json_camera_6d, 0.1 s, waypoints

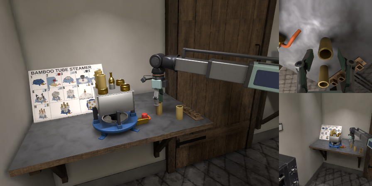R 108 49 979, 5 95 31, 48 -29 83, 58. Base. Camera 430, -5 -95 -31
{"arm": {"position": [0.108, 0.049, 0.979], "rotation": [-0.876, -0.104, 0.470, 0.479, -0.295, 0.827], "gripper": 0.058}, "base": [0.000, 0.000, 0.000]}

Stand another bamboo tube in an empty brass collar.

{"arm": {"position": [0.108, 0.062, 0.984], "rotation": [-0.877, -0.106, 0.468, 0.478, -0.296, 0.827], "gripper": 0.058}, "base": [0.000, 0.000, 0.000]}
